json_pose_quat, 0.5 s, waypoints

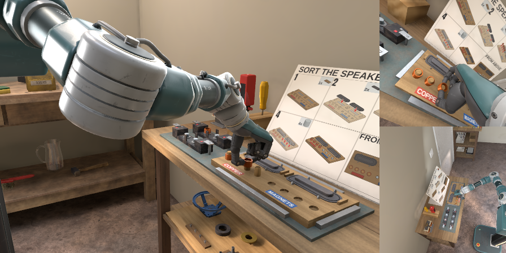R 509 -292 36, 0 0 -100, 100 0 0, 10, tips 18 29 107, 19 63 109, 7 45 63, -10 43 56, -22 42 51. Base. Camera 58 -802 334, 46 84 -28, 88 -48 0
{"arm": {"position": [0.509, -0.292, 0.036], "rotation": [0.002, 0.707, 0.707, 0.001], "gripper": 0.010, "thumb": [0.018, 0.029, 0.107], "index": [0.019, 0.063, 0.109], "middle": [0.007, 0.045, 0.063], "ring": [-0.010, 0.043, 0.056], "little": [-0.022, 0.042, 0.051]}, "base": [0.000, 0.000, 0.000]}

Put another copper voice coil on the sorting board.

{"arm": {"position": [0.509, -0.293, 0.026], "rotation": [0.004, 0.709, 0.705, 0.003], "gripper": 0.000, "thumb": [0.017, 0.035, 0.104], "index": [0.019, 0.055, 0.104]}}
